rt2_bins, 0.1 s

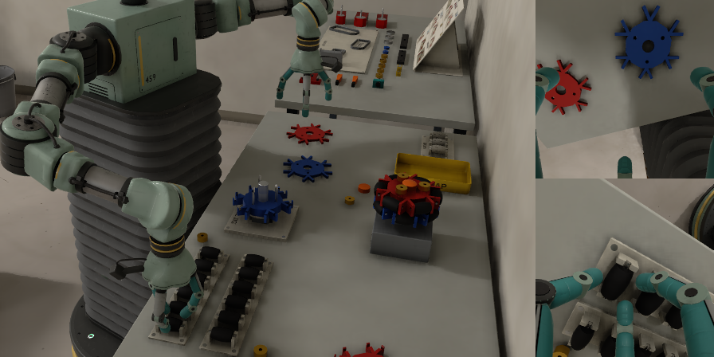R 532 -451 859, 0 0 -100, -35 94 0, 35, tips 0 -34 146, 18 11 147, -18 11 147. L 360 283 1000, 0 -1 -100, 55 -84 0, 139, tips 0 78 147, 67 -39 146, -67 -39 147. Base. Camera 1157 -1076 1651, -48 72 -50, 82 57 2

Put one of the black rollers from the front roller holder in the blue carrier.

0 128 128 128 128 129 128 193 128 128 128 128 128 128 128 128 128 128 128 128 128 128 128 6 128 128 128 128 128 128 128 128 128 128 128 128
